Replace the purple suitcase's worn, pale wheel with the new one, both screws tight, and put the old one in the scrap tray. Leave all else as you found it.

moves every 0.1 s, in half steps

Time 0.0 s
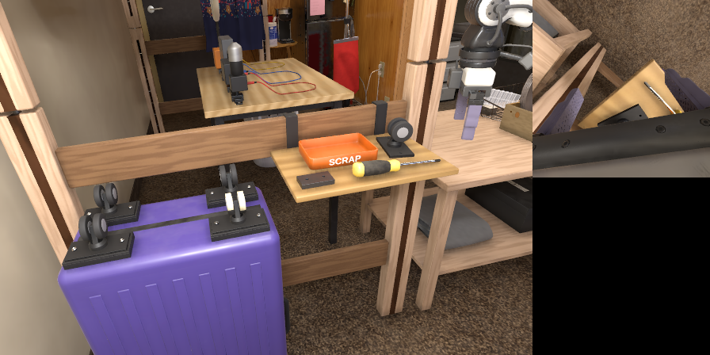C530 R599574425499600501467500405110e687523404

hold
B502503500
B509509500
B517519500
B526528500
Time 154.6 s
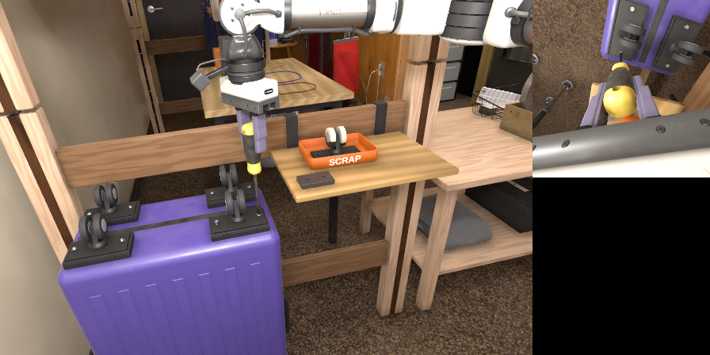C530 R487567400500600500435500576032e578514395

R502504493502628499500
R500504494500628500500
R501504496500628500500
R499504496500628500500
R496504495500628500500
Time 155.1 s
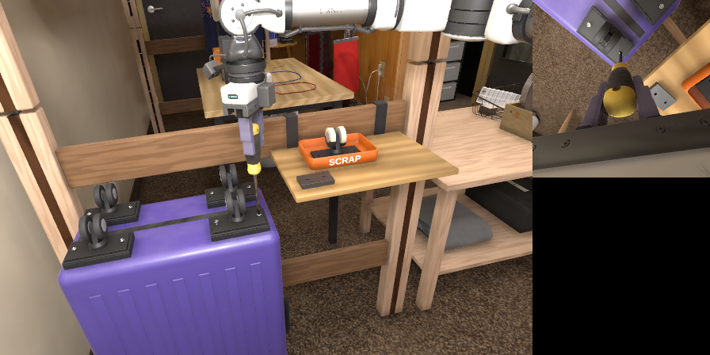C530 R487567398500600500549500587032e578513395

R496504495502628499500
R495504498502626499500
R495504498500626500500e493502498
R494504500500628500500
R494504500500628500500
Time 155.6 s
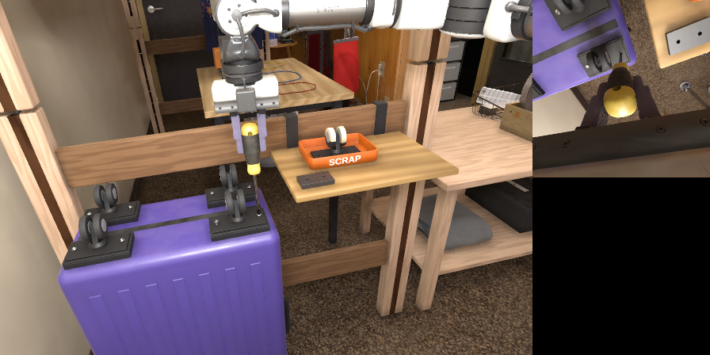C530 R486567398500600500600500496032e576511395

R494504502502628499500
R497504503502628499500
R498504505502628499500
R498504505500620500500
R499500503500578500500
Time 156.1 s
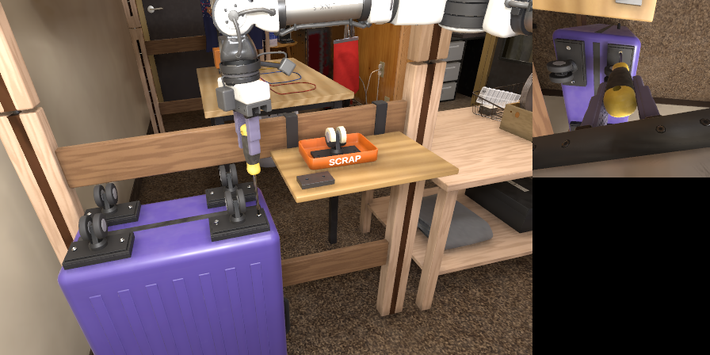C530 R485567398500600500543500410032e575509394

R500496500500526500500
R502494499500460500500
R501492497500408500500
R503496497498380501500
R505498496498374501500e501516504
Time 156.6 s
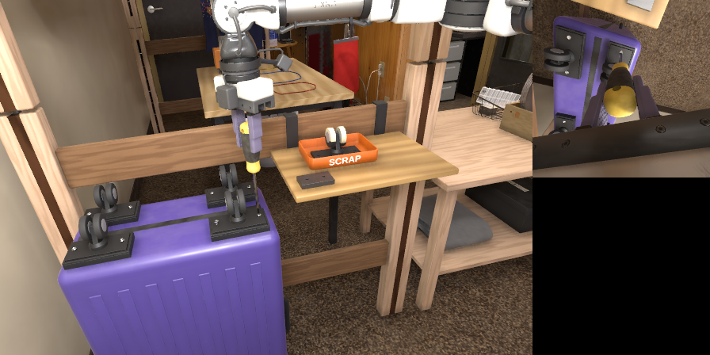C530 R485566398500600500574500433032e576509394

R506500498500374500500
R505500496500374500500
R504500499500376500500
R504498501498376501500
R505500502498374501500
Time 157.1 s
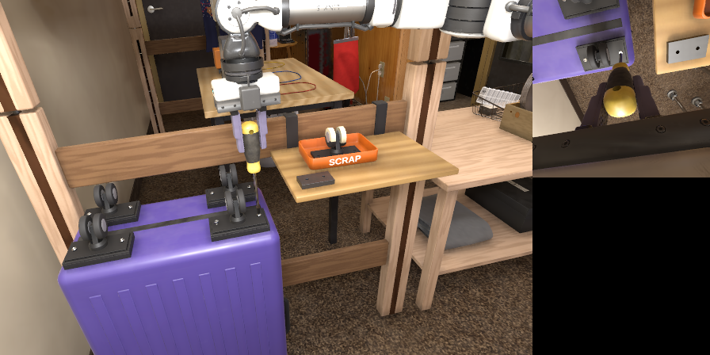C530 R486566398500600500594500535032e577512395

R505500502498374501500
R504500505500374500500
R502500506500374500500
R502500506498374501500
R502500506498374501500
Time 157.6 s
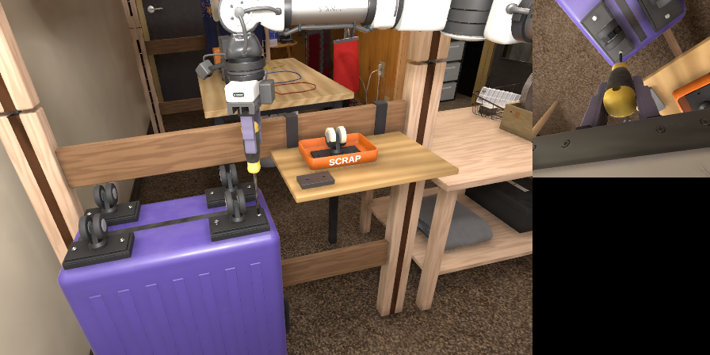C530 R487566399500600500510500600032e578513395

R500498506498376501500
R498498505500376500500
R495500504500374500500
R495500504500374500500
R497498503498374501500
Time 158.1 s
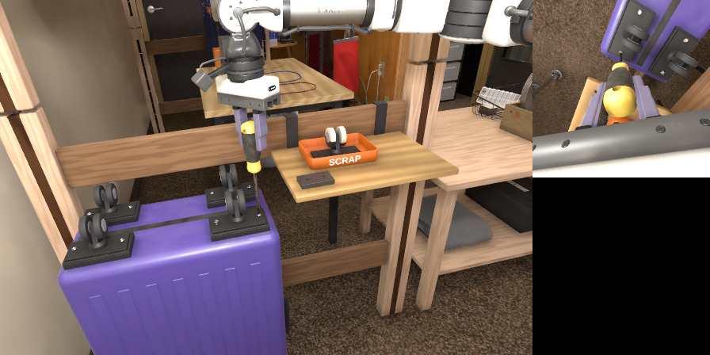C530 R487566400500600500416500554032e577514395

R496498501498374501500
R494500500498374501500
R493502498500382500500
R496506499500424500500
R499510498500468500500
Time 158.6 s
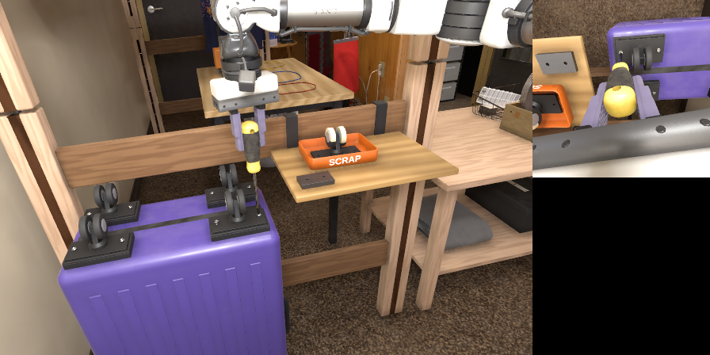C530 R485567400500600500408500460032e576514395

R500510500
hold
hold
R503504501500550500500e503506501
R504504501500598500500
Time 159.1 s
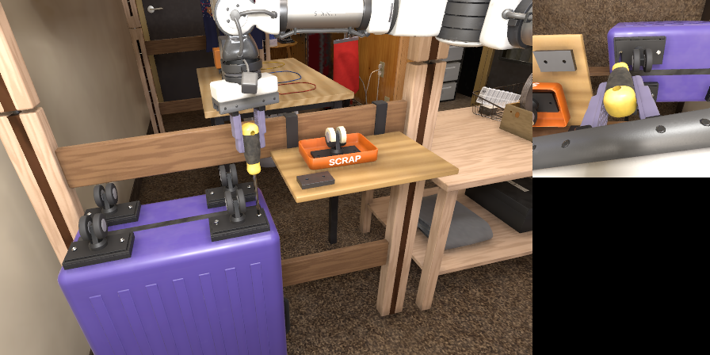C530 R486567400500600500405500468032e576515395

R506504500500624500500
R506504498502626499500
R506504498502628499500
R505504496500628500500e505502502
R503504497500628500500
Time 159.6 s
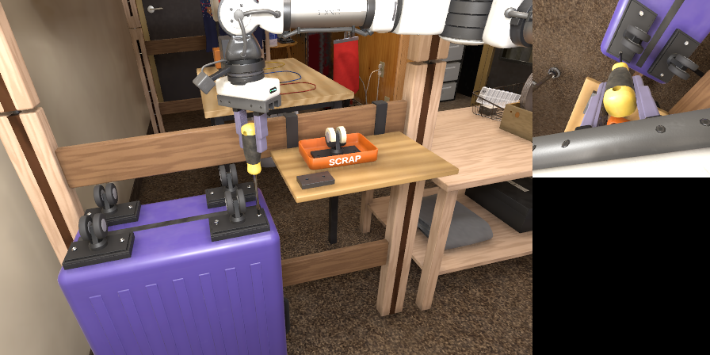C530 R487567400500600500427500569032e577514395

R502504495500628500500
R502504495500628500500
R500504494500628500500
R500504494500628500500e498504501
R498504494500628500500
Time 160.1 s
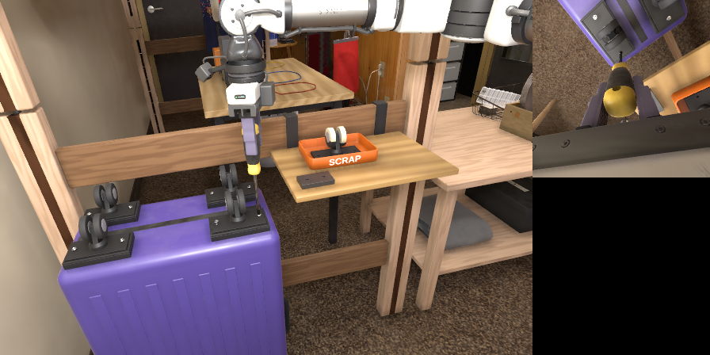C530 R487567398500600500528500596032e578514395

R497504497500628500500
R497506497500628500500
R495506498502628499500
R495504498502628499500
R494506500500628500500
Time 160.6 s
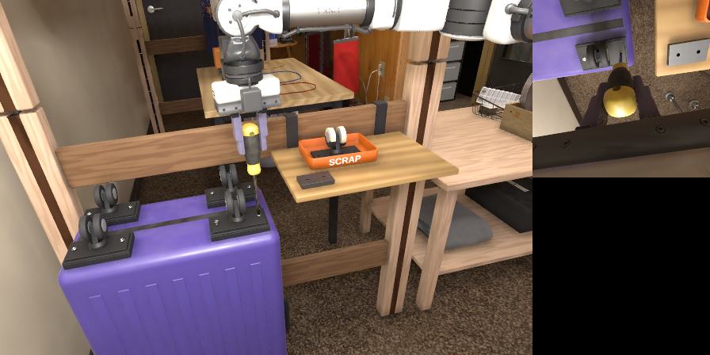C530 R486567398500600500598500518032e577512395

R494506500500626500500
R494506502502626499500e495498498
R494506502502628499500
R498506505500628500500
R498504505500620500500
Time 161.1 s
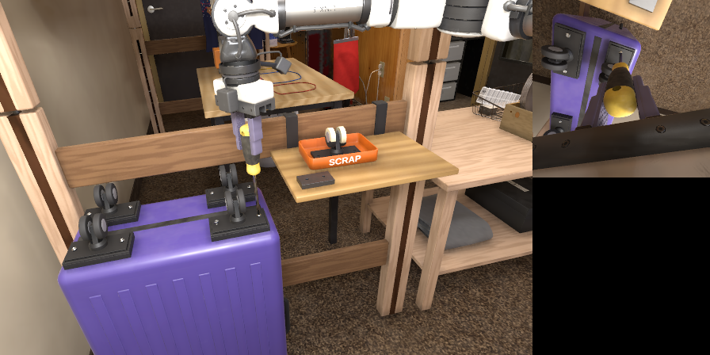C530 R485567398500600500569500427032e575511394

R499500504500578500500
R500496500500526500500
R501494497500460500500
R503492497500408500500
R503496497500380500500
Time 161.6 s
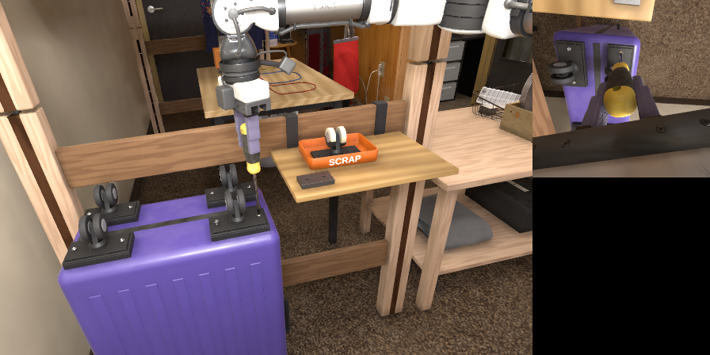C530 R485566398500600500558500419032e576510394

R503498497498374501500e503514503
R505500496498374501500
R506500498500376500500
R506500500500376500500
R504500501498374501500
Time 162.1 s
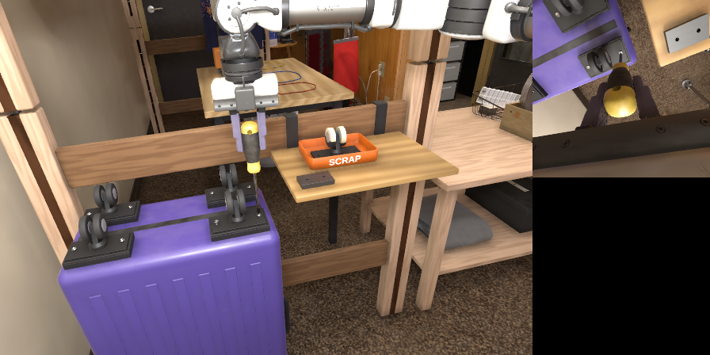C530 R486566398500600500600500504032e577512395

R505500502498374501500
R503500503500374500500
R504498505500374500500
R504500505500374500500
R502500506498374501500
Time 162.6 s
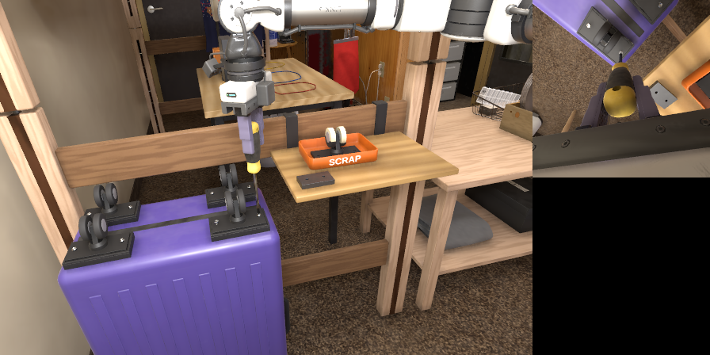C530 R487566398500600500531500595032e578513395

R500500506498374501500
R498498505498376501500
R498498505500376500500
R497498503500374500500
R497500503500374500500
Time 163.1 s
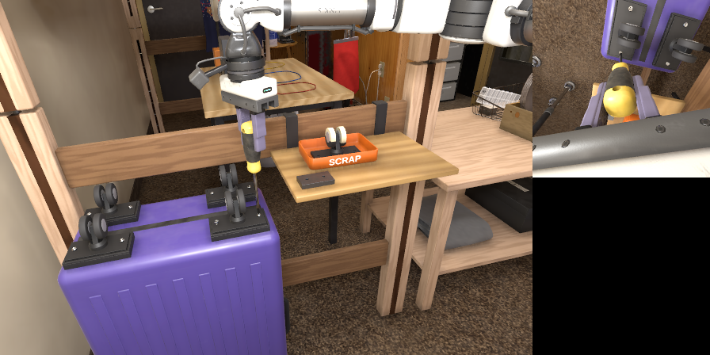C530 R487566400500600500438500578032e577514395

R495500504498374501500
R494500502498374501500e491512499
R494500500498374501500
R496502499500382500500
R497506499500424500500
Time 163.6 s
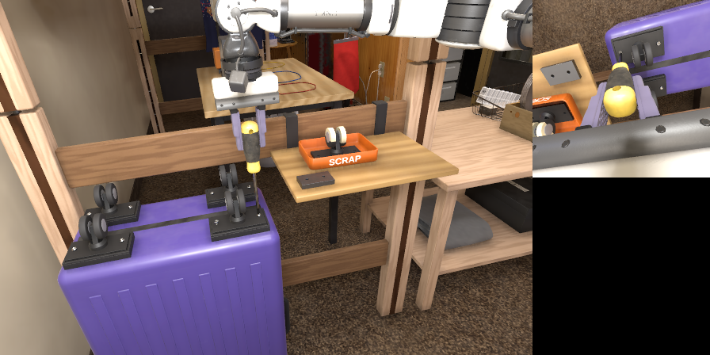C530 R486567400500600500404500471032e576516395

R499510498500468500500
hold
R500504500
hold
hold
R500504500500526500500
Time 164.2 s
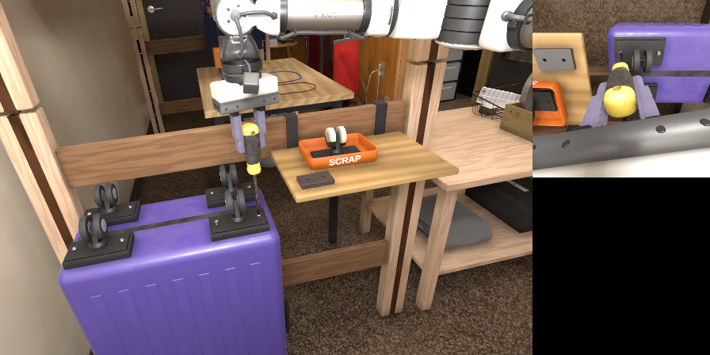C530 R485567400500600500410500457032e576516395

R503504501500552500500
R503504501500564500500
R503504501500562500500
R502504499500540500500
R502504499500518500500
